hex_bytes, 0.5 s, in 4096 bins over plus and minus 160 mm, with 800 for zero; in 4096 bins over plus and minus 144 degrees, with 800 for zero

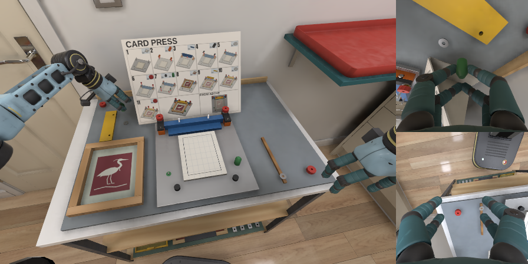R 348 383 175, 0 100 0, -100 0 -4, 70, tips 19 -43 131, 19 43 131, -19 43 131, -19 -43 131. L -286 459 534, 35 89 28, -63 0 78, 13, tips 18 14 130, 19 -15 130, -19 -5 127, -19 5 127. Base. Head 5 50. Camera 535, 0 77 64, 100 0 0

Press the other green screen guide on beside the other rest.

8008008008008008005FC80080080080080080080080080080080080086A2E06E58698238DBFFF800800800800800800800800800800800800800800800800800
